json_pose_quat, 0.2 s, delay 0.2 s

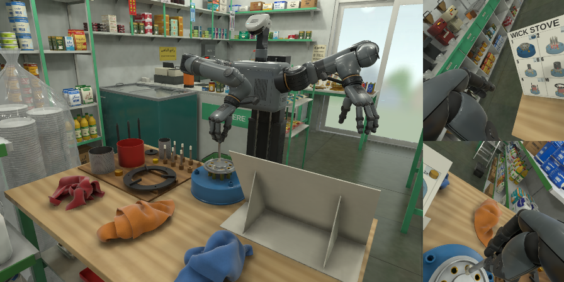R 576 101 240, 4 -2 -100, 96 -27 4, 0, tips 17 38 123, 24 54 125, 6 53 125, -14 42 56. L 399 523 332, 0 0 -100, -70 -71 0, 96, tips 17 13 122, 29 -106 123, 6 -107 125, -18 -107 121. Camera 1418 636 579, -78 -53 -33, -57 82 2
{"right": {"position": [0.576, 0.101, 0.240], "rotation": [0.020, 0.798, 0.603, 0.009], "gripper": 0.000, "thumb": [0.017, 0.038, 0.123], "index": [0.024, 0.054, 0.125], "middle": [0.006, 0.053, 0.125], "ring": [-0.014, 0.042, 0.056]}, "left": {"position": [0.399, 0.523, 0.332], "rotation": [0.001, -0.925, 0.380, 0.001], "gripper": 0.096, "thumb": [0.017, 0.013, 0.122], "index": [0.029, -0.106, 0.123], "middle": [0.006, -0.107, 0.125], "ring": [-0.018, -0.107, 0.121]}}

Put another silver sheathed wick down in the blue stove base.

{"right": {"position": [0.584, 0.122, 0.231], "rotation": [0.021, 0.795, 0.606, 0.015], "thumb": [0.018, 0.048, 0.120], "index": [0.024, 0.049, 0.123], "middle": [0.006, 0.048, 0.122], "ring": [-0.013, 0.042, 0.056]}, "left": {"position": [0.399, 0.522, 0.332]}}
